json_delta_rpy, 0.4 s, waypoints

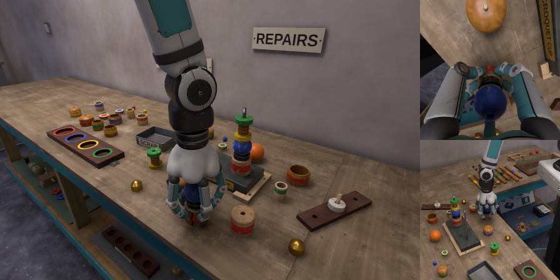R 447 -86 42, 0 0 -100, 36 -93 0, 44, tips 0 -28 147, 27 -8 148, 19 24 148, -19 25 148, -28 -9 148. Base. Camera 232 -396 387, 57 69 -45, 77 -64 -1

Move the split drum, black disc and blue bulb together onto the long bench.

{"arm": {"position": {"x": -0.7, "y": 0.8, "z": -3.5}, "rotation": {"roll": -0.1, "pitch": -0.1, "yaw": 0.1}, "grip": 0.18, "thumb": {"thumb_x": 0.0, "thumb_y": 6.9, "thumb_z": -3.0}, "index": {"index_x": -9.0, "index_y": 2.0, "index_z": -4.0}, "middle": {"middle_x": -7.0, "middle_y": -7.1, "middle_z": -4.1}, "ring": {"ring_x": 6.0, "ring_y": -8.1, "ring_z": -4.0}, "little": {"little_x": 10.0, "little_y": 2.9, "little_z": -4.0}}, "base": {"forward": -0.2, "left": 0.0, "turn_left": 0.0}}
